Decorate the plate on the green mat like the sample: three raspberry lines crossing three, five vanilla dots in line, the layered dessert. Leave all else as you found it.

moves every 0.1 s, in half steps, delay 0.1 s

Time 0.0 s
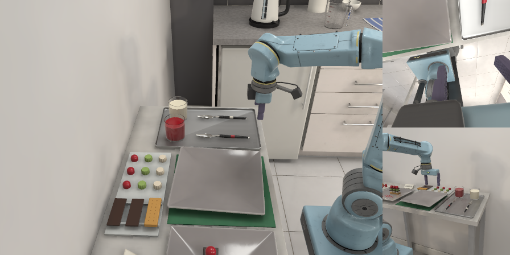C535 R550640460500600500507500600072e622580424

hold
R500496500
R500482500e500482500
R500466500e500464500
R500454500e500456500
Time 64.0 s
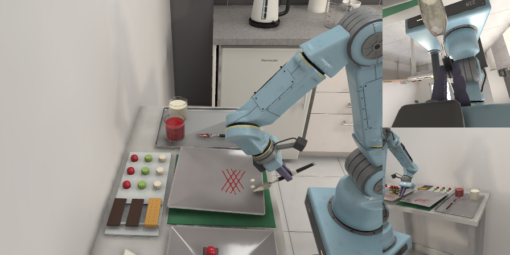C535 R563658415565575492512500599009e589564420

R501508502
hold
hold
hold
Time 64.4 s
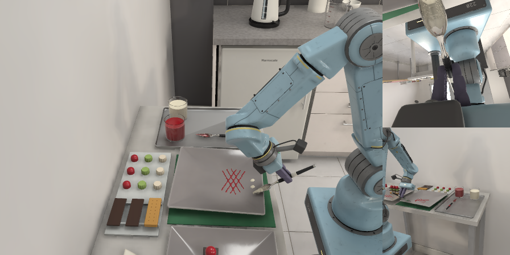C535 R564660416565576492512500599009e588564420

hold
hold
hold
hold
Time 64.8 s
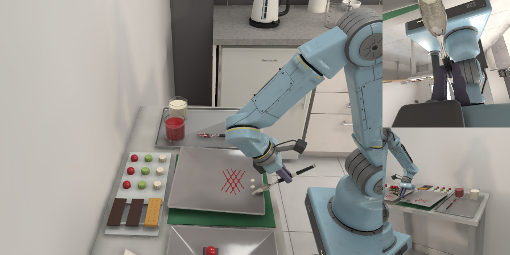C535 R564660416565576492512500599009e588564420

hold
R502492499
R502486499
R500490500
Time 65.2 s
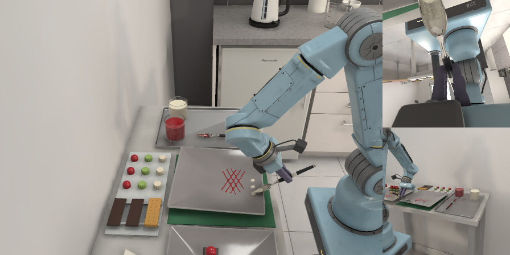C535 R564658416565576492512500599009e589563420

hold
hold
hold
R502500519
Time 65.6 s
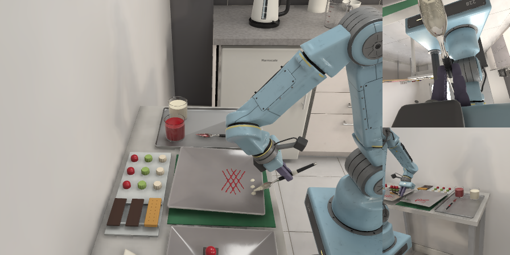C535 R564658416565576492512500599009e589563420

R504498542499500498500
R507498565
R509498577500500496500
R507498569
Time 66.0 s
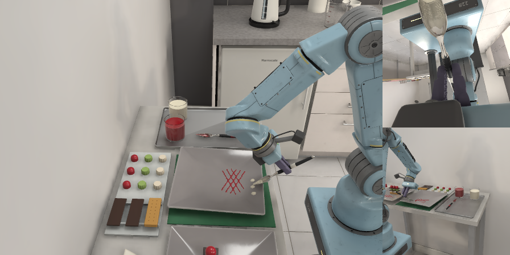C535 R565657426566575491513501599009e589563424

R504500549
R503504525
R501508506
R500510500
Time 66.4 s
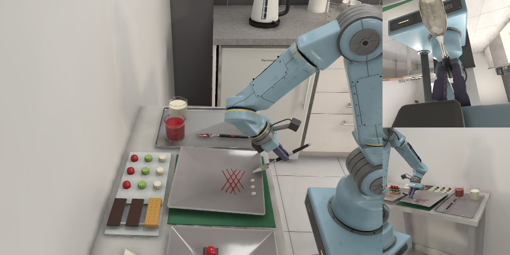C535 R566658435567574491513500599009e588564426

R502506499
hold
R500502500
hold
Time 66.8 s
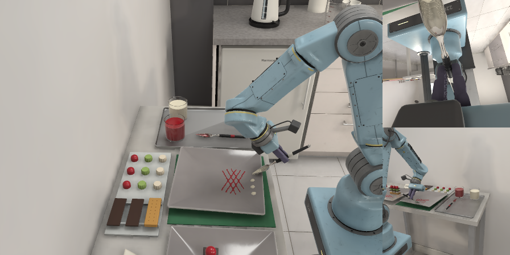C535 R566659435567574492513500599009e587564426

hold
hold
R500500500499500498500
hold
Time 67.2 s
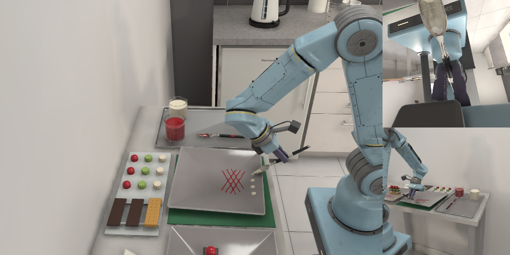C535 R566659435567574492513500599009e587564426

R500498500
R500492500
R500486504
R502488523501500497500
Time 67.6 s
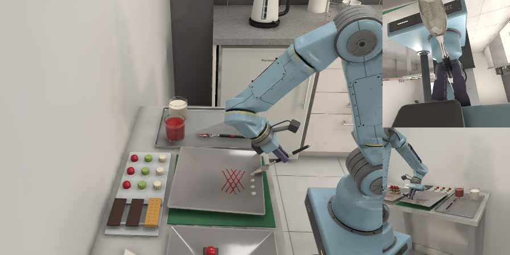C535 R566658435567573491512500599009e587564426

R504496542500500496500
R502504534
R501508513
R500508500
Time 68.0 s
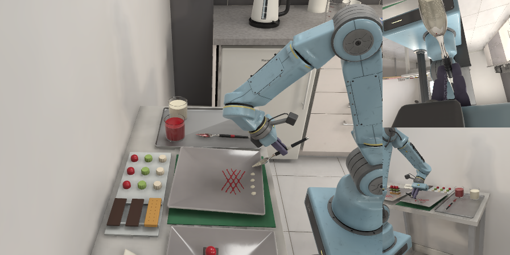C535 R566658442569572491513500599009e586564428

R500508500
hold
hold
hold
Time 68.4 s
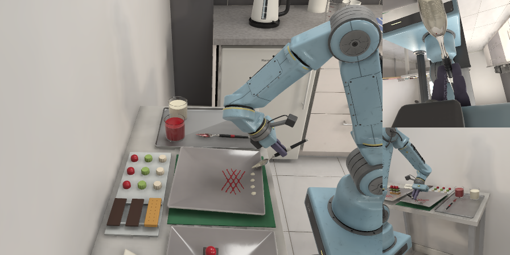C535 R566659442569572491513500599009e585565428

hold
hold
hold
hold
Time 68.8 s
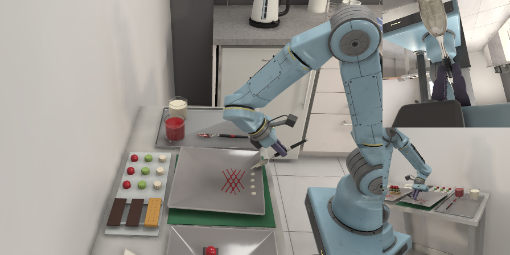C535 R566659442569572491513500599009e585565428

R500498500
R502492499
R502486499
R500490500
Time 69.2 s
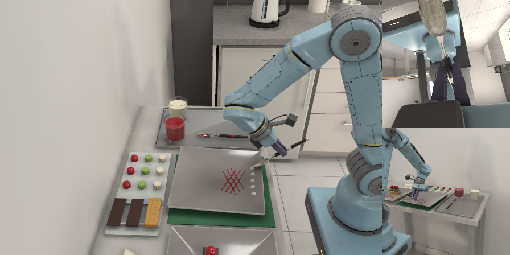C535 R566658442569572491512500599009e586564428

hold
hold
hold
R500484500
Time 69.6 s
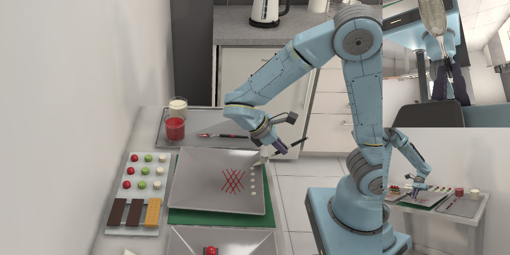C535 R566657442569572491512500599009e587564428

R497472503
R486486533500500509500
R472510563502498519500
R463520583502498523500
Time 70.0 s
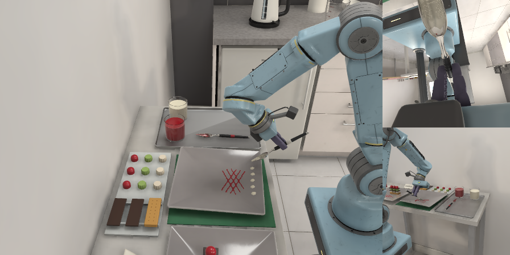C535 R565654444567574491512500599009e589563428

R459522589503498527500
R459522593503498527500
R460522591503498527500
R460522591503498527500
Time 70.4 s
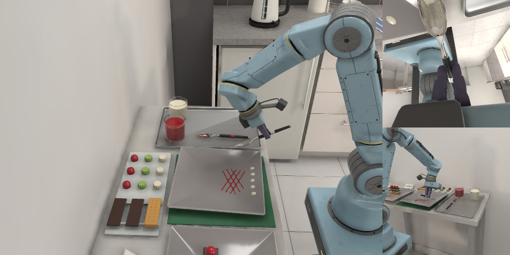C535 R556658463552585493511501599009e585565434

R460522591504500529500
R459522593504500529500
R458522591503498527500
R459522589503498527500
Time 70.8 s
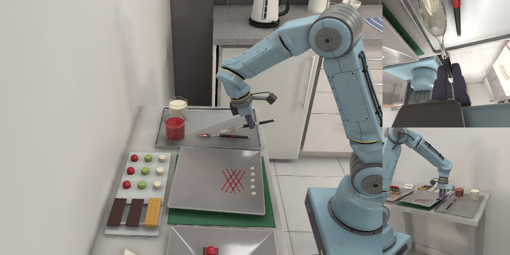C535 R547663483533594496510501599009e581568442

R458522591504498529500
R460522591503498527500
R461524588503498527500
R466528575503500521500
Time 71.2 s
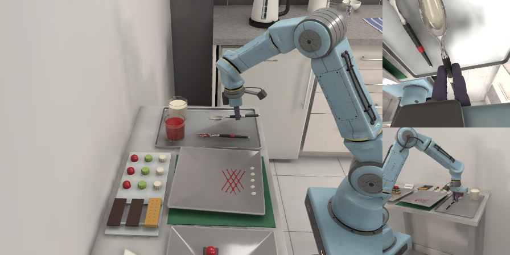C535 R538667503514599498508500600009e576573453

R472532559502500514500
R480538542501500508500e477528532
R486538528e476526524
R493532514e483520516
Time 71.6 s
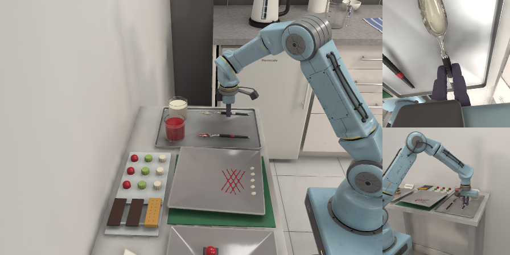C535 R532675517503600500508500600009e571581463

R498520505e493510508
R500508500e496504502
hold
hold
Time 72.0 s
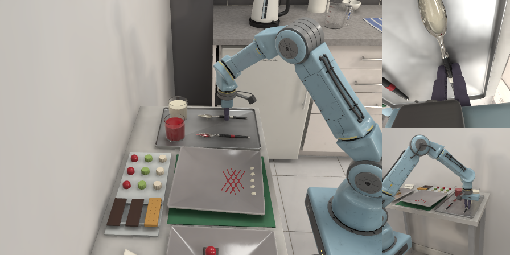C535 R531679518503600500508500600009e570583464

hold
R500500500500500500512
hold
hold
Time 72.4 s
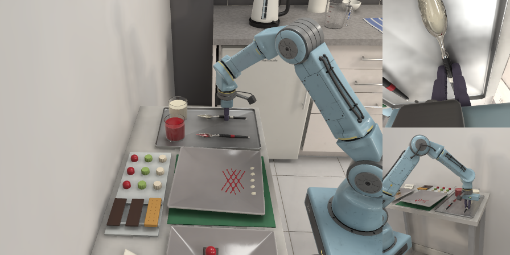C535 R531679518502600500508500600012e570583464

hold
R500486500
R500462496
R489452476500506500519
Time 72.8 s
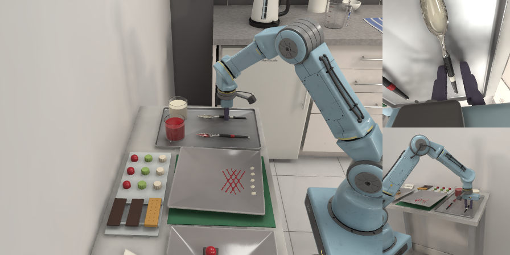C535 R531677518503600500508500600021e571581463

R470462448500518500500
R455476424500528500500
R449482411500534500500
R446488406501536502500
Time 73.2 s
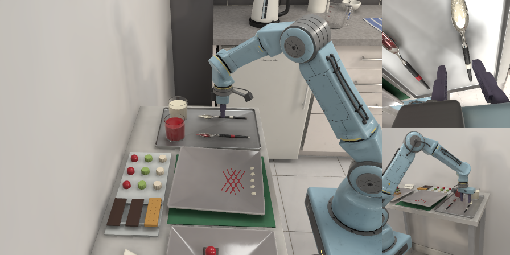C535 R526670508502600500520500598040e570578456

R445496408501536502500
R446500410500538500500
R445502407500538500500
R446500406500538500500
